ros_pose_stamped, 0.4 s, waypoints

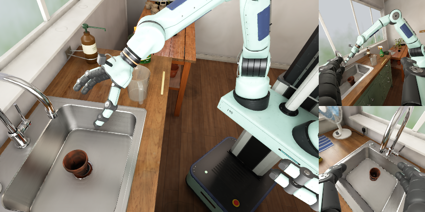R 790 -373 1162, 74 -10 -66, -13 -99 0, 139, tips 0 -82 176, 15 80 178, -15 80 178. L 545 121 1299, -11 -99 -7, -98 12 -13, 152, tips 0 92 177, 15 -91 178, -15 -91 178. Camera 910 69 1615, -47 -50 -73, -78 62 8
right_pose: {position: {x: 0.7897, y: -0.3730, z: 1.1622}, orientation: {x: 0.910, y: -0.058, z: 0.409, w: 0.027}}
right_gripper: {position: 0.1393}
right_thumb: {thumb_x: 0.0000, thumb_y: -0.0819, thumb_z: 0.1765}
right_index: {index_x: 0.0152, index_y: 0.0803, index_z: 0.1782}
right_middle: {middle_x: -0.0152, middle_y: 0.0797, middle_z: 0.1781}
left_pose: {position: {x: 0.5453, y: 0.1211, z: 1.2989}, orientation: {x: 0.451, y: -0.576, z: 0.489, w: 0.476}}
left_gripper: {position: 0.1523}
left_thumb: {thumb_x: 0.0000, thumb_y: 0.0921, thumb_z: 0.1766}
left_index: {index_x: 0.0152, index_y: -0.0906, index_z: 0.1780}
left_middle: {middle_x: -0.0152, middle_y: -0.0906, middle_z: 0.1780}

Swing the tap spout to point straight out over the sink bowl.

right_pose: {position: {x: 0.7558, y: -0.3687, z: 1.1713}, orientation: {x: 0.912, y: -0.058, z: 0.405, w: 0.027}}
right_gripper: {position: 0.1392}
right_thumb: {thumb_x: 0.0000, thumb_y: -0.0812, thumb_z: 0.1765}
right_middle: {middle_x: -0.0152, middle_y: 0.0800, middle_z: 0.1780}
left_pose: {position: {x: 0.5454, y: 0.1212, z: 1.2988}, orientation: {x: 0.452, y: -0.575, z: 0.489, w: 0.475}}
